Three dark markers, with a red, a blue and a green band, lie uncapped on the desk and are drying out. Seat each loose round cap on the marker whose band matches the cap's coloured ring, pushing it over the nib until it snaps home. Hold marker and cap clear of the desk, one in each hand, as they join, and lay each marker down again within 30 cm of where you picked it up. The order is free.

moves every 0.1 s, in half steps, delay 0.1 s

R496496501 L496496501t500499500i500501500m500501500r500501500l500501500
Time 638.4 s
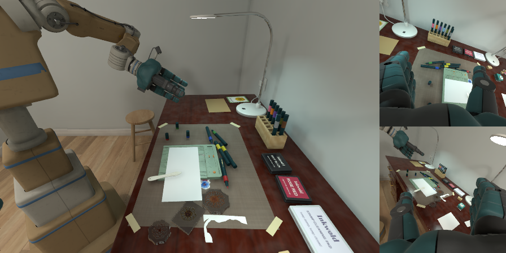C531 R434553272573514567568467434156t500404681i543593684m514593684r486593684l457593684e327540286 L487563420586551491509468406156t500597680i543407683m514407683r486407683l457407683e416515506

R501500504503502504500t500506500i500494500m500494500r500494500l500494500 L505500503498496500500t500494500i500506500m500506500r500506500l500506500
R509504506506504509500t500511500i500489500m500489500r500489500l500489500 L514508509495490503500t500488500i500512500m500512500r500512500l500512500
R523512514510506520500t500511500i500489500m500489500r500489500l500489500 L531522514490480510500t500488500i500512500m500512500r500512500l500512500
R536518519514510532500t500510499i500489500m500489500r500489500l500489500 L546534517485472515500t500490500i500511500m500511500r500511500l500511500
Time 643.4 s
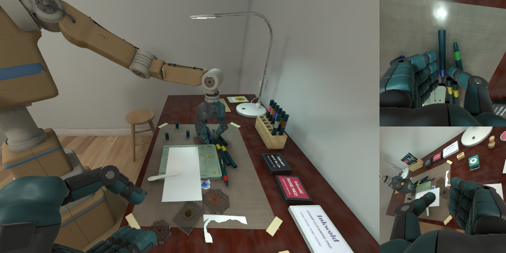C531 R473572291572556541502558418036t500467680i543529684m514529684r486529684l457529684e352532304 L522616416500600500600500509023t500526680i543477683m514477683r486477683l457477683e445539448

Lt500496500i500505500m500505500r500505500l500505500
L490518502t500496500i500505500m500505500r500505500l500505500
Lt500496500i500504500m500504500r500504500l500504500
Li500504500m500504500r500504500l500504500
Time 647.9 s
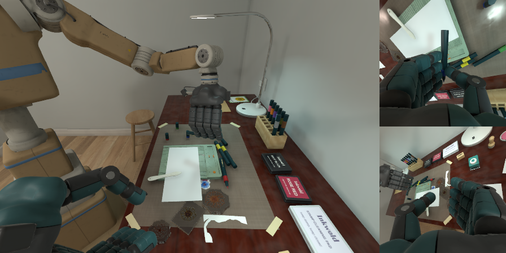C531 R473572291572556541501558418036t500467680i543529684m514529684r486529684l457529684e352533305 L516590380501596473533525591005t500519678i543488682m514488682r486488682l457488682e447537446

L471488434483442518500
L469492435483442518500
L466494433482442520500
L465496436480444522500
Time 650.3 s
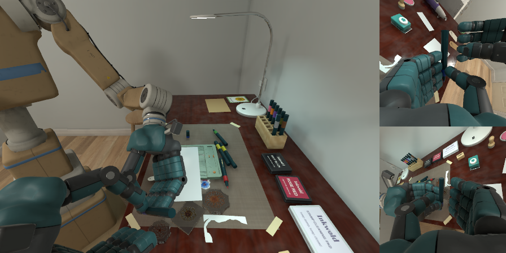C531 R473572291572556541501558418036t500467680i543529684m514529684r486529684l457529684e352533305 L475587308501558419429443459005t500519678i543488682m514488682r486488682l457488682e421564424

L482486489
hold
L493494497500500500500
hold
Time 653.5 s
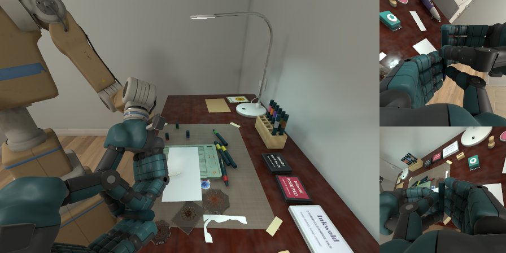C531 R473572290572556541501558418013t500477681i543516684m514516684r486516684l457516684e352533305 L467580303501558418431441457005t500519679i543489683m514489683r486489683l457489682e417566419

Rt500522490i500491496m500491496r500491496l500491496
Rt500521491i500490496m500490496r500490496l500490496
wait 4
R491492504
R489490504
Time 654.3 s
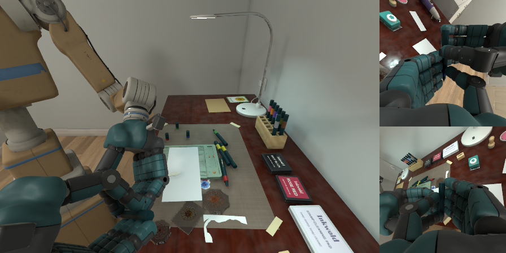C531 R473572291572556541502558418010t500479679i543515683m514515683r486515683l457515683e352533305 L467580303501558418431441457005t500520679i543489682m514489682r486489682l457489682e417566419

hold
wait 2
Lt500491497i500504498m500504498r500504498l500504498
Lt500501500i500501500m500501500r500501500l500501500
Li500499500m500499500r500499500l500499500
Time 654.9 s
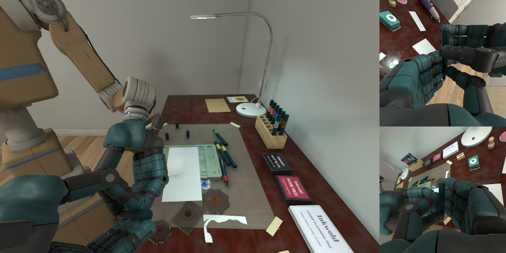C531 R472572291572556541502557418010t500479679i543515683m514515683r486515683l457515683e352534305 L467579303501558418431441458006t500520679i543489682m514489682r486489682l457489682e417566419

Lt500501500i500498500m500498500r500498500l500498500
Lt500501500i500497500m500497500r500497500l500497500
Lt500502500i500497500m500497500r500497500l500497500
Lt500510500i500488500m500488500r500488500l500488500
Lt500516501i500484501m500484501r500484501l500484501
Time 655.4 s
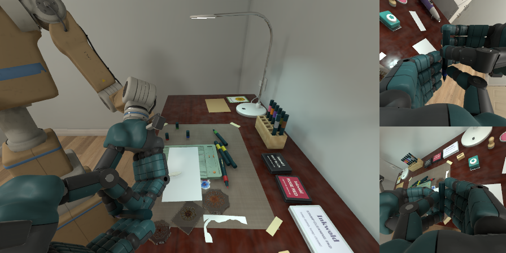C531 R472572291572556541502557418010t500479679i543515683m514515683r486515683l457515683e351534305 L467580303501558418431441458012t500524679i543485683m514485683r486485683l457485683e417566419

R493494504 Lt500517501
Lt500511501
Lt500502500
Lt500496500
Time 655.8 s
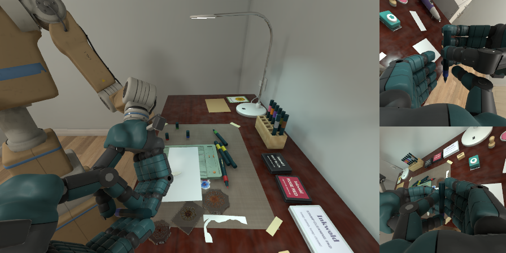C531 R472571291572556541502558418010t500479679i543515683m514515683r486515683l457515683e351534305 L467580303501558418431441457042t500538680i543471684m514471684r486471684l457471684e417566419

Li500499500m500499500r500499500l500499500
L496494501
L495492507
L495490515
L495484527
L496476542
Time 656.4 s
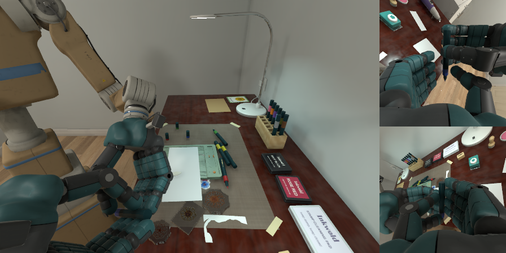C531 R472571291572556541501558418010t500479679i543515683m514515683r486515683l457515683e351534305 L467579304502558419431442457038t500534680i543470684m514470684r486470684l457470684e417566421

L501478559504500499500
L506488574509500496500
L515500589517502495500
L525514597525502493500
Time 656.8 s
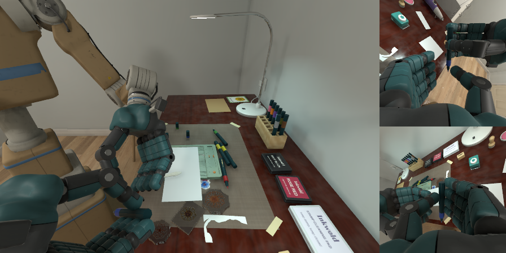C531 R472571291572556541502558418010t500479679i543515683m514515683r486515683l457515683e351534305 L468576317503561421430444455038t500534680i543470684m514470684r486470684l457470684e421565432

L533524606533502490500
L538526609535502489500
R495496503502502502500 L542524610537500491500
R495496503507506505500 L542522612537500491500
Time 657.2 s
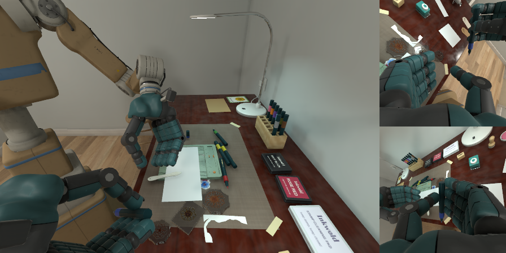C531 R472571291572556541502558418010t500479679i543515683m514515683r486515683l457515683e351534305 L475581340507576435426460445038t500534680i543470684m514470684r486470684l457470684e428558447

R495494503516514509500 L543520614537498493500
R494494501527522515500 L541518614538496495500
R494496501538528519500 L541520614538494497500
R494496501545534524500 L537524613536492499500
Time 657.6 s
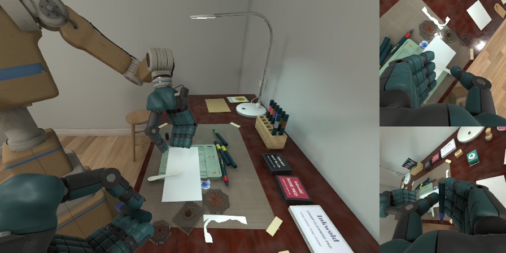C531 R472571291572556541485570430010t500479679i543515683m514515683r486515683l457515683e351534305 L486586368512591461426483435038t500534680i543470684m514470684r486470684l457470684e434547461

R494496501551540529500 L533526614533490500500
R495494503551540529500 L529528617531488502500
R495494503551540529500 L523532618531486504500
R495496503552540528500 L517534615529484504500
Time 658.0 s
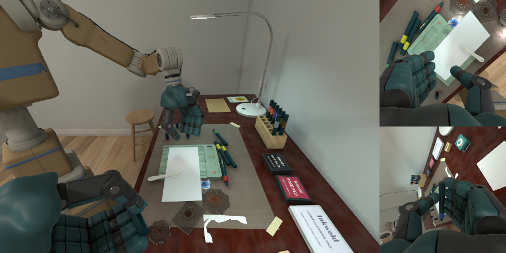C531 R472571291572556541457582463010t500479679i543515683m514515683r486515683l457515683e351534305 L493592390513598482430496428038t500534680i543470684m514470684r486470684l457470684e435542468

R494496501552540528500 L511536610527486505500
R494496501551540529500 L507532597524486506500
R494494501546536526500 L501524575519488504500
R495494503539530521500 L496516554513492504500
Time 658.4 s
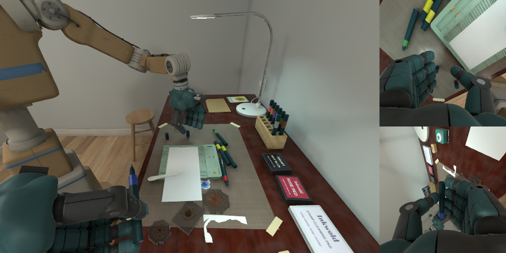C531 R472571291572556541435575512010t500479679i543515683m514515683r486515683l457515683e351534305 L496601414509600503438508422038t500534680i543470684m514470684r486470684l457470684e434539474

R494496501527522515500 L498508531506496501500
R495496503516512509500t500520492 L498500513504498499500
R495496503507506505500
hold
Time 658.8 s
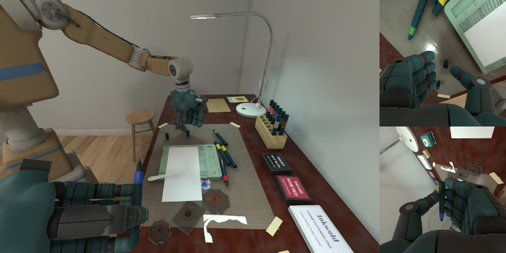C531 R472571291572556541431560539010t500479679i543515683m514515683r486515683l457515683e351535305 L496604423507599510441512420038t500534680i543470684m514470684r486470684l457470684e433539476

hold
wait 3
L498496498
hold
hold
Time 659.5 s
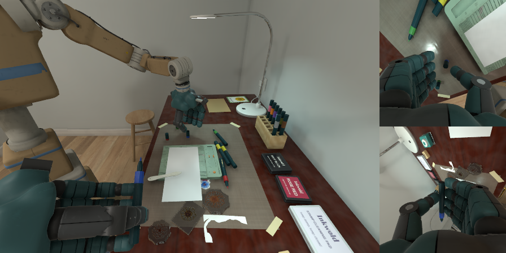C531 R472571291572556540431560541010t500479679i543515683m514515683r486515683l457515683e351535305 L496604422508599510442513420038t500534680i543470684m514470684r486470684l457470684e433539475

hold
L496502501i500501500m500501500r500501500l500501500
L494512499t500495499i500503499m500503499r500503499l500503499
L494524499t500498500i500503500m500503500r500503500l500503500
L494532499500502500500t500496499
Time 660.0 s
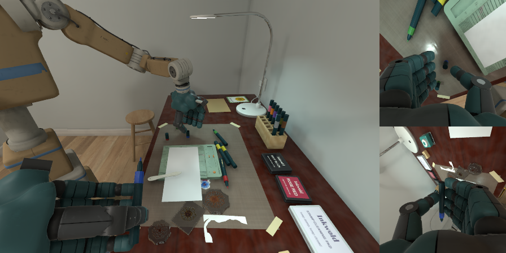C531 R472571291572556540431560541010t500479679i543515683m514515683r486515683l457515683e351535305 L496605422507599510441512420037t500533680i543470684m514470684r486470684l457470684e432540475

L494530499t500489497i500505499m500505499r500505499l500505499
L496524501t500499500i500501500m500501500r500501500l500501500
L496514501t500494499i500503499m500503499r500503499l500503499
Lt500504502i500498501m500498501r500498501l500498501
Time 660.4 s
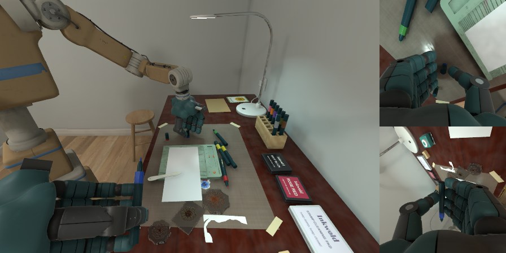C531 R472571291572556540431560541010t500479679i543515683m514515683r486515683l457515683e351535305 L495613422507599510441512420027t500527679i543474683m514474683r486474683l457474683e430545473

L498496500
L498496500
Li500499500m500499500r500499500l500499500
Lt500501500
Lt500497500i500504500m500504500r500504500l500504500
Lt500495500i500505500m500505500r500505500l500505500
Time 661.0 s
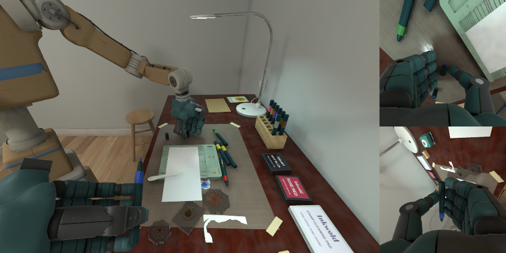C531 R472571291572556540431560541010t500479679i543515683m514515683r486515683l457515683e351535305 L495614422507599510441512420031t500530680i543473684m514473684r486473684l457473684e429546472

L498496502500498500500i500505500m500505500r500505500l500505500
Lt500495500i500506500m500506500r500506500l500506500
L498494502t500495500i500505500m500505500r500505500l500505500
Lt500495500i500505500m500505500r500505500l500505500
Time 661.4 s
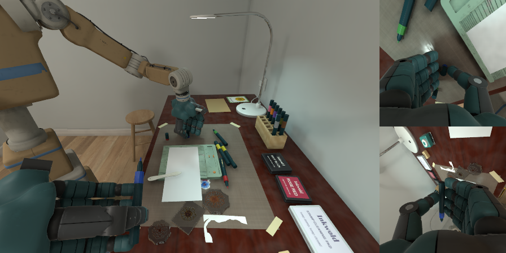C531 R472571291572556540431560541010t500479679i543515683m514515683r486515683l457515683e351535305 L495614422507599510441512420018t500525680i543480684m514480684r486480684l457480684e430545472

Lt500495500i500505500m500505500r500505500l500505500
Lt500495500i500505500m500505500r500505500l500505500
Lt500495500i500505500m500505500r500505500l500505500
Lt500495500i500505500m500505500r500505500l500505500
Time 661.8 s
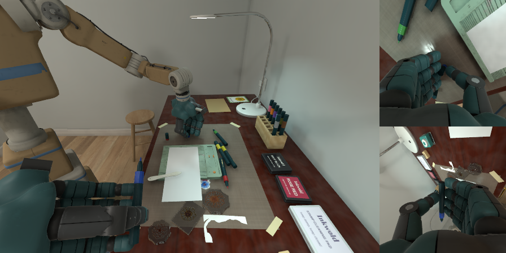C531 R472571291572556540431560541010t500479679i543515683m514515683r486515683l457515683e351535305 L495614422507599510441512420009t500520680i543485684m514485684r486485684l457485684e430545472

L496496501t500501500i500506500m500506500r500501500l500506500
Lt500499500i500501500m500501500r500501500l500501500
Lt500490496i500503498m500503498r500503498l500503498
Rt500519493i500490496m500490496r500490496l500490496 Lt500481492i500506497m500506497r500506497l500506497
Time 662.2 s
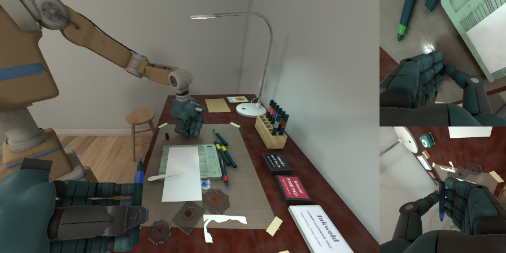C531 R472571291572556540431560541010t500479679i543515683m514515683r486515683l457515683e351535305 L495614422507599510441512420006t500521681i543488684m514488684r486488684l457488684e429545472

Lt500476489i500509496m500509496r500509496l500509496
L498492500
L498484500i500509496m500509496r500509496l500509496
L498464500
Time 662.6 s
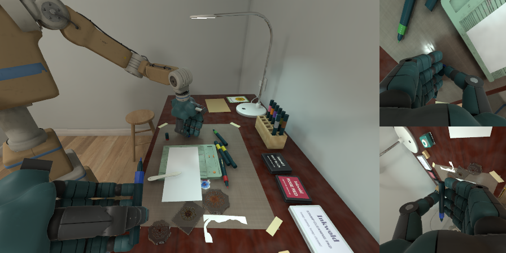C531 R472571291572556540431560541010t500479680i543515683m514515683r486515683l457515683e351535305 L495613422507599510441512420002t500517679i543489683m514489683r486489683l457489683e430545473

L496450503
L496454501
L496468501
L498482500
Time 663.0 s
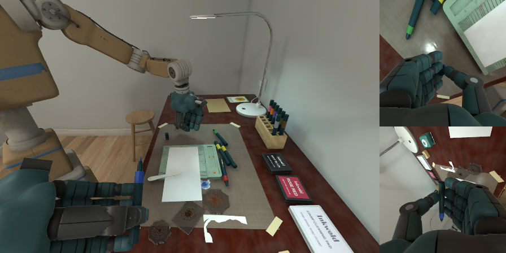C531 R472571291572556541431560541010t500479680i543515683m514515683r486515683l457515683e351535305 L495604422507599510441512420001t500516679i543489683m514489683r486489683l457489683e432539476

hold
hold
hold
L496488489496502499500
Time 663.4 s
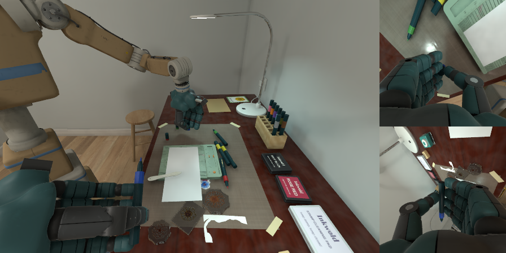C531 R472571291572556540431560541010t500479680i543515683m514515683r486515683l457515683e351535305 L495604422507599510441512420001t500516679i543489683m514489683r486489683l457489683e433539476

L497480472493504497500
L496470450489508494500
L494460426484510491500
L488448409479512488500
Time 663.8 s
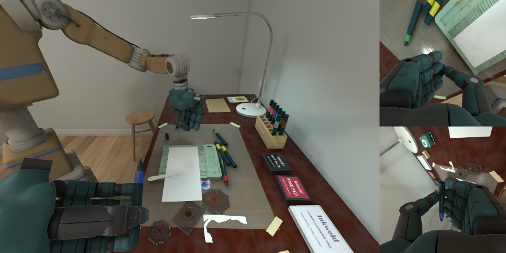C531 R472571291572556540431560541010t500479680i543515683m514515683r486515683l457515683e351535305 L495600414510599503438509422001t500516679i543489683m514489683r486489683l457489683e433539475

L484440397475512489500
L479438394473512489500
L478438396472510491500
L476436397470510492500t500481491m500510496r500510496
